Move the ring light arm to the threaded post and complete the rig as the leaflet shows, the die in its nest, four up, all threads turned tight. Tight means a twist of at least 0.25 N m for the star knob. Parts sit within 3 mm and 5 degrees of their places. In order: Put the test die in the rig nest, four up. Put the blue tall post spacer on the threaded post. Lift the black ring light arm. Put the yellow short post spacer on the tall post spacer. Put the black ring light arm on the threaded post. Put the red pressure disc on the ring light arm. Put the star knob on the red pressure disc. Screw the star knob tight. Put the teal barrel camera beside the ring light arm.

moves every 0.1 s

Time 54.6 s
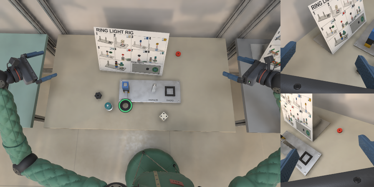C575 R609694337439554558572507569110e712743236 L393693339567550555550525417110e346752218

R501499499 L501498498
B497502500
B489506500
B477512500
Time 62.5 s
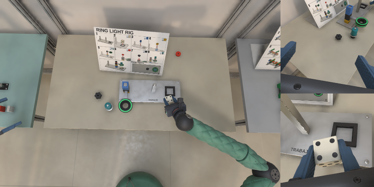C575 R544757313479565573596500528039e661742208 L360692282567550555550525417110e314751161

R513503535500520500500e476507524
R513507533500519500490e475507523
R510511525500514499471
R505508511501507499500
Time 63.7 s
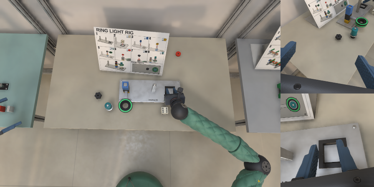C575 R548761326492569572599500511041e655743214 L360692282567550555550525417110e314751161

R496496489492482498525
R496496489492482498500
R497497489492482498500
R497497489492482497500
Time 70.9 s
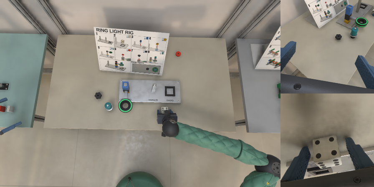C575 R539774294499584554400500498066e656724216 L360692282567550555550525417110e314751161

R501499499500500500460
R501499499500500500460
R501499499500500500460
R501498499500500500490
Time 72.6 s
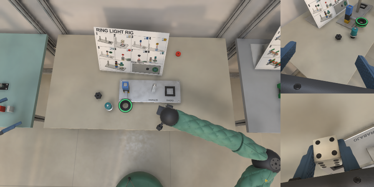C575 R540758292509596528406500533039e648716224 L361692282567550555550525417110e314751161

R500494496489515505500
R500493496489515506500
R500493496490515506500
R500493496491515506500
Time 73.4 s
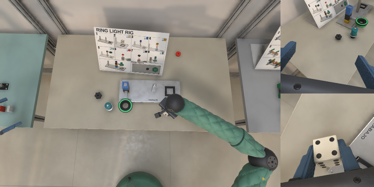C575 R538753290495600495430500572039e646719225 L361692282567550555550525417110e314751161

R499492498492515509500e501504499
R498492498493515510500e501508499
R498492498494515510500
R498492498494515510500
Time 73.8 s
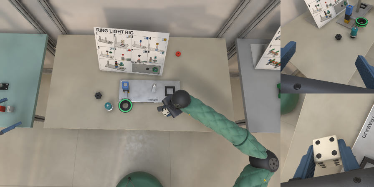C575 R537751289480597487448500585039e649721223 L361693282567550555550525417110e314752161

R498491498495515511500
R498493499495514511500
R498492499496515511500
R497491500496515511500
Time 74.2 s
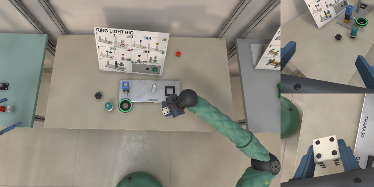C575 R536748289462592487468500595039e653725219 L361692282567550555550525417110e314751161

R498491500497515512500
R498491500498515512500
R498491500498515512500
R498491500499514512500
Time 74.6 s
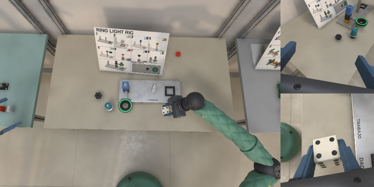C575 R535745290445584494489500599039e658729213 L361692282567550555550525417110e314752161

R498491501500515513500
R499491502500515513500
R499491502500515513500
R499490502501515512500e511506486
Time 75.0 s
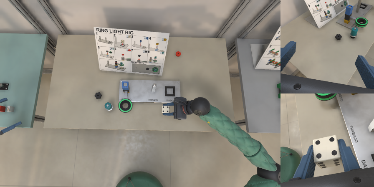C575 R534741291431572507511501599039e664733207 L360692282567550555550525417110e314752161

R499490501502515512500
R500491502503515511500
R500492502504514511500
R500492502503511509500
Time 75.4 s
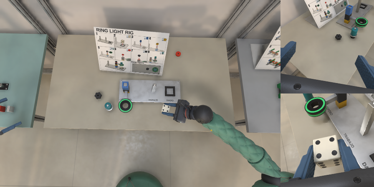C575 R533738292424560525532500595039e669735199 L360692282567550555550525417110e314751161

R501493501502508507500
R501496500502505504500
hold
hold
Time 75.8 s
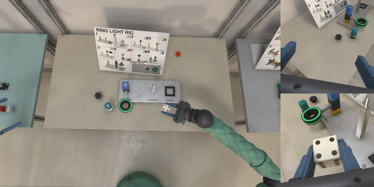C575 R533737293423554533539500592039e671736197 L360692282567550555550525417110e314751161

hold
R502501504500504500500
R504503509500508500500
R506506514500513500500
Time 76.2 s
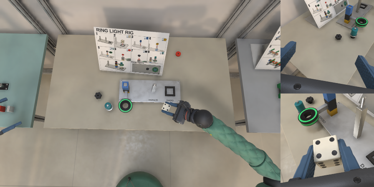C575 R534738295425554537544500590039e671735197 L360692282567550555550525417110e314751161

R508509517500517500500
R508510518500518500500
R509509519500519500500
R509509519500519500500e493502509
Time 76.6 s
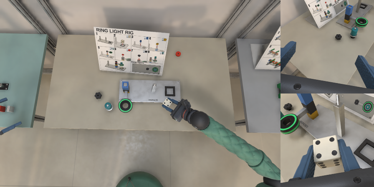C575 R537742303436555554565501576039e671735198 L360692282567550555550525417110e314751161

R509509519500519500500
R509509519501519500500
R510510519501519500500
R510510518500519500500
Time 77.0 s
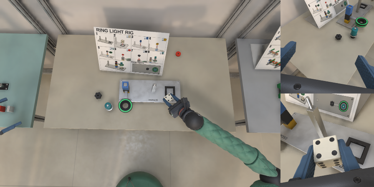C575 R540747311453554570583500556039e668738201 L360692282567550555550525417110e314751161

R510510518500519500500
R510510518500519500500e483511517
R510509518500519500500e482510518
R510509518500520500500e481510519
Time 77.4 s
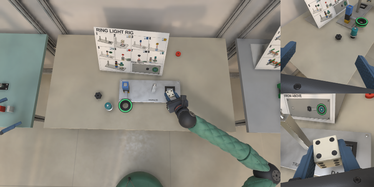C575 R544751319473554580595501531039e662742206 L360692282567550555550525417110e314751161

R510511517500519499500
R510512517501519499500
R510515516500518500500
R507519511500514500500
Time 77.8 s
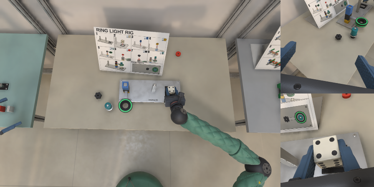C575 R548757327496554584600501505039e655747213 L360692282567550555550525417110e314751161

R506519506500509499500
R503512502
R502504499500501500500
hold
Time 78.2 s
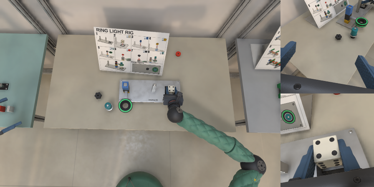C575 R549763329503554584600500497039e653750214 L361692282567550555550525417110e314751161

R501498499
hold
hold
R501501499499500500500
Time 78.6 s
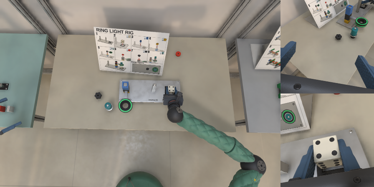C575 R549763329503554584600500497039e652750214 L360692282567550555550525417110e314751161

R501504499
R501507499
R501509499
R501509499
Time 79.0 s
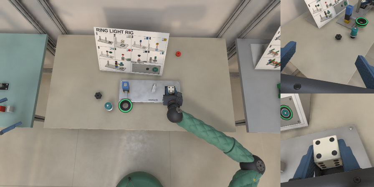C575 R549766329503555583600500497039e652751214 L360692282567550555550525417110e314751161

R501508500500499500527e498503501
hold
R501500499
hold
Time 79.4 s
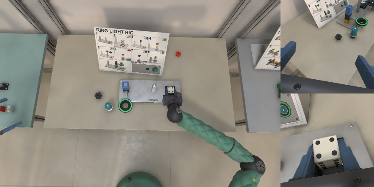C575 R549768329502555583600500497045e653752214 L360692282567550555550525417110e314751161

hold
hold
hold
hold
R501493491
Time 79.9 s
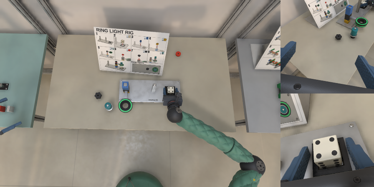C575 R549768329502555583600500497066e653752214 L360692282567550555550525417110e314751161

R501487481500500500496
R503477470
R507471466
R520468475498500501500e517482488
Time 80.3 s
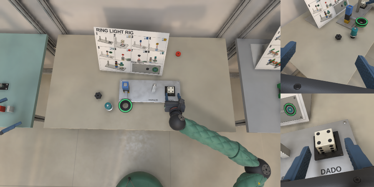C575 R551759317502555583600500498062e657749210 L361692282567550555550525417110e314751161

R535471488495500500500e521478484
R546475496494500500500e524479479
R547481498495500500500e522484478
R538486499496500500500
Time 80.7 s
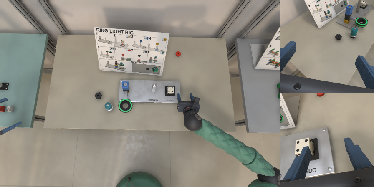C575 R569750315502561579600500498062e667740201 L361692282567550555550525417110e314751161

R527489500497500500500
R515493500
hold
hold
hold
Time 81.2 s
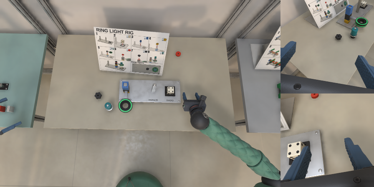C575 R574748316502563578600500498062e671738197 L360692282567550555550525417110e314752161

hold
L502499499501500501500
L503500500501501502500
L504502501502502503500
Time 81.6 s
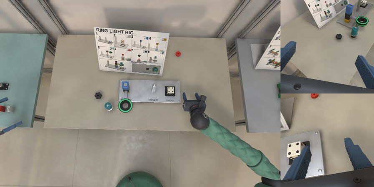C575 R574748316502563578600500497062e671738197 L361693283567550555549526417110e314751162

L504503502503503504500
L506505504504503505500
L507506505505504506500
L509507506506505508500
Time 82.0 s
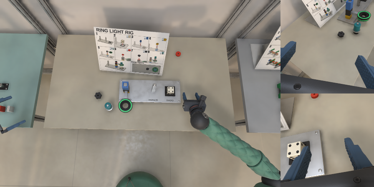C575 R574748316502563578600500497062e671738197 L363696285566552555542535416110e315752163

L510508507507506509500
L511510508508507510500
L512511508509508511500
L513512509509508512500e505503512
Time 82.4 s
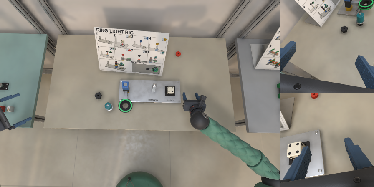C575 R574748316502563578600500497062e671738197 L367700289564555554529548417110e316754166

L515512510510509513500e505502512
L516513511511511515500e506503514
L518514511512512516500e508505517
L519514512512513516500e508505518
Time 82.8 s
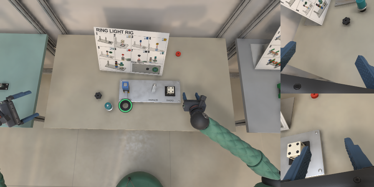C575 R574748316502563578600500497062e671738197 L374707294559560554501566425110e318754170

L521515512512514517500e509505519
L522515513513515518500e509504520
L523515513514516519500e510504520
L524515513514517520500e511504522
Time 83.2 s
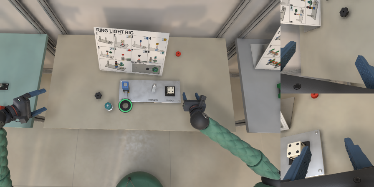C575 R574748316502563578600500498062e671738197 L382713300555564553471574439110e320755176

L526515513514518521500e511503522
L527514512515519522500e511502522
L529514512515520522500e513503524
L529513512515521522500e513503523
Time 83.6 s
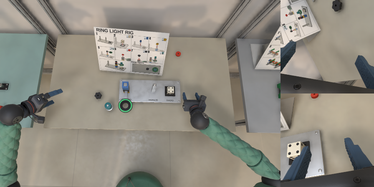C575 R574748316502563578600500497062e671738197 L395721306548570552431567473110e324756184

L531513512515522523500e514501525
L531512511515522524500e514501524
L531512511515523524500e514500524
L532511510515524525500e514499524
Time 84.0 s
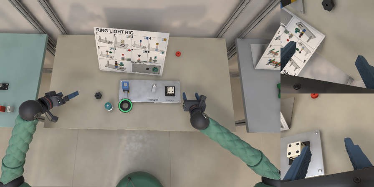C575 R574748316502563578600500497062e671738197 L407727312540574554409540512110e328755192

L532510509514525525500e514497524
L533509509514525526500
L533508508514526526500
L533508507514526526500e516496524
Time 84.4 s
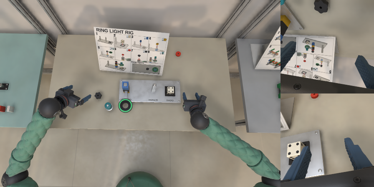C575 R574748316502563578600500497062e671738197 L421732316532577556414499551110e333754200

L532506507514526527500e515493523
L532505506513526527500e515495522
L533505505513527527500e516494522
L532505504512526527500e515493521
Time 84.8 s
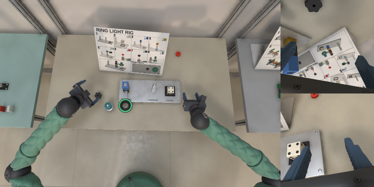C575 R574748316502563578600500497062e671738197 L435735319524577560447459574110e338750208

L531504503512526527500
L530503502511525527500
L530502502511525527500
L528501502510524527500
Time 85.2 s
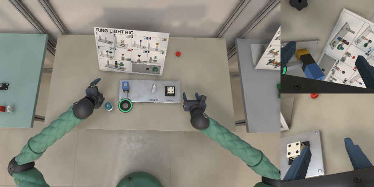C575 R574748316502563578600500497062e671738197 L447737320516574565497435576110e344746216

L526501501510523526500
L526501500509522526500
L524501499508521525500
L523500499508520524500
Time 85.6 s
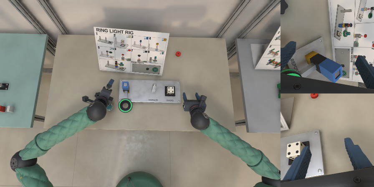C575 R574748316502563578600500497062e671738197 L458738320510571570545434560110e349742222

L522500498508519524500
L520499498507518523500
L520499498507518523500
L518499498507516522500
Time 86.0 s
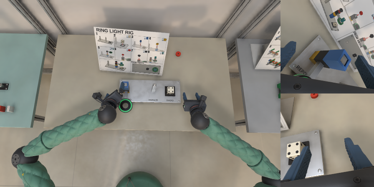C575 R574748316502563578600500497062e671738197 L467738320506566575578450537110e353737227

L517499497506515521500
L515499497505514519500
L514498498505513518500
L512499498505511516500
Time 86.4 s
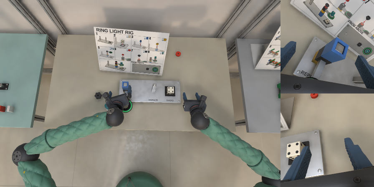C575 R574748316502563578600500497062e671738197 L473738320504561579594472517110e356732230

L511498498504510515500
L509499497503509513500
L508498497503508512500
L507499497503507510500
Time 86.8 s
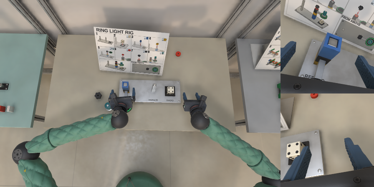C575 R574748316502563578600500498062e671738197 L477738319502557582599490504110e358728232

L506498498502505508500
L504499498502504506500
L502498498502503505500
L501499498501502503500
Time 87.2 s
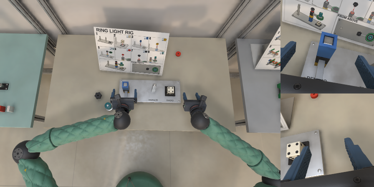C575 R574748316502563578600500498062e671738197 L479738319502555583600499498110e360727233

L500498499500501502500
hold
hold
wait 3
L498498498
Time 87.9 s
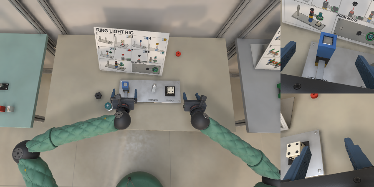C575 R574748316502563578600500498062e671738197 L479738319502556583600500498110e360726234

L498497498
hold
hold
hold
L499506507501500499460
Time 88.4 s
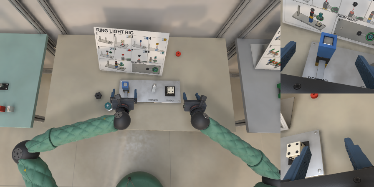C575 R574748316502563578600500498062e671738197 L479738318502555583600500498110e360726234

L499513515501500499460
R499499499 L499518521501500499460
L499516521500500500460
L500514519500500500500
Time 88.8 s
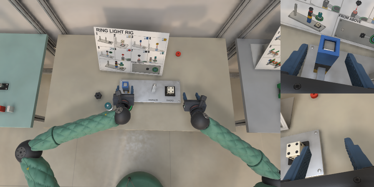C575 R574748316502563578600500498062e671738197 L479744326502555584600500498062e361730234

L500510516
L500505509
L499501502
hold
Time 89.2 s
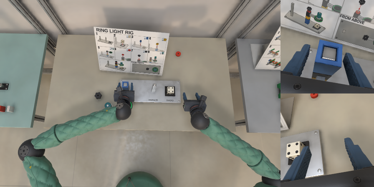C575 R574748316502563578600500498062e671738197 L479748331502555584600500498062e363731235

L499499498500500500460
L499499499500500500460
L499498499500500500460
L499498499500500500460
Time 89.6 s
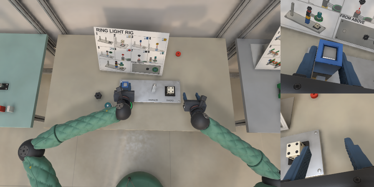C575 R574748316502563578600500498062e671738197 L479748331502555584600500498036e363731235

L499498499500500500490
L499498499500500499490
L499497499501500499490
L499489499
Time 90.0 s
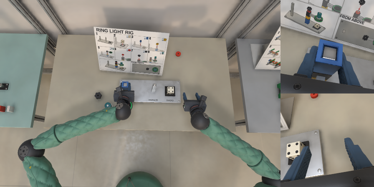C575 R574748316502563578600500498062e671738197 L479747331502555584600499498036e363731235

L499478499500500500500
L499464499
L502458499
L514462499
